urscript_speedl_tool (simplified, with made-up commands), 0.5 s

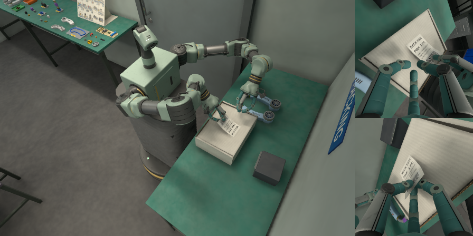R 139 899 624, 54 74 -39, -57 67 47, 0, tips 0 -10 146, 6 3 146, -5 2 147. L 239 875 660, -40 76 -51, -52 -64 -56, 16, tips 0 16 147, 13 -8 146, -14 -8 146. Base. Camera 1038, -8 81 58, 99 10 0

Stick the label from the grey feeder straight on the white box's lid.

right: speedl(in_tool([0.001, 0.032, 0.023, 0.00, 0.00, 0.00]), a=5)
right: rq_move(255)
right: set_thumb([0.000, 0.000, 0.000])
right: set_index([0.000, 0.000, 0.000])
right: set_middle([0.000, 0.000, 0.000])
left: speedl(in_tool([0.001, 0.006, 0.029, 0.00, 0.00, 0.00]), a=5)
left: rq_move(226)
left: set_thumb([0.000, 0.000, 0.000])
left: set_index([0.000, 0.000, 0.000])
left: set_middle([0.000, 0.000, 0.000])
set_base([0.000, 0.000, 0.000])
